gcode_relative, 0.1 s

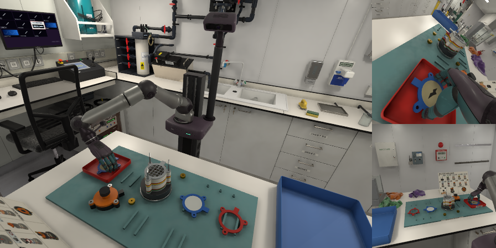R 609 -150 30, 0 2 -100, 0 100 2, 85, tips 15 -1 125, 21 98 126, 4 98 125, -13 93 122, -27 93 108. Base. Camera 1087 473 661, -81 -35 -47, -43 90 6

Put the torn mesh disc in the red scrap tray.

G91 G1 X0.1 Y0.4 Z-0.2 A0.3 B0.0 C0.0 S69.8
